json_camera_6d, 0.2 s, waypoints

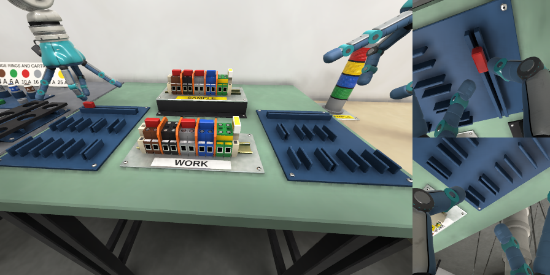R 266 -82 227, -24 78 58, -8 58 -81, 46, tips 0 -30 123, 92 0 112, 0 30 123, -96 0 109. L -344 -123 423, 6 80 60, -39 -53 75, 22, tips 0 18 123, 96 0 109, 0 -17 123, -94 0 111. Base. Head 7 36. Camera 207, 0 -81 -59
{"right": {"position": [0.266, -0.082, 0.227], "rotation": [0.967, 0.242, 0.081, -0.078, 0.584, -0.808], "gripper": 0.046, "thumb": [0.000, -0.030, 0.123], "index": [0.092, 0.000, 0.112], "middle": [0.000, 0.030, 0.123], "ring": [-0.096, 0.000, 0.109]}, "left": {"position": [-0.344, -0.123, 0.423], "rotation": [-0.919, 0.277, -0.281, -0.390, -0.533, 0.751], "gripper": 0.022, "thumb": [0.000, 0.018, 0.123], "index": [0.096, 0.000, 0.109], "middle": [0.000, -0.017, 0.123], "ring": [-0.094, 0.000, 0.111]}, "base": [0.000, 0.000, 0.000], "head": [0.130, 0.628]}

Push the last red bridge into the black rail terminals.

{"right": {"position": [0.266, -0.081, 0.226], "rotation": [0.967, 0.240, 0.083, -0.076, 0.585, -0.807], "gripper": 0.046, "thumb": [0.000, -0.030, 0.123], "index": [0.096, 0.000, 0.108], "middle": [0.000, 0.030, 0.123], "ring": [-0.096, 0.000, 0.109]}, "left": {"position": [-0.346, -0.122, 0.425], "rotation": [-0.921, 0.272, -0.280, -0.387, -0.543, 0.745], "gripper": 0.022, "thumb": [0.000, 0.018, 0.123], "index": [0.095, 0.000, 0.109], "middle": [0.000, -0.018, 0.123], "ring": [-0.096, 0.000, 0.108]}, "base": [0.000, 0.000, 0.000], "head": [0.130, 0.628]}
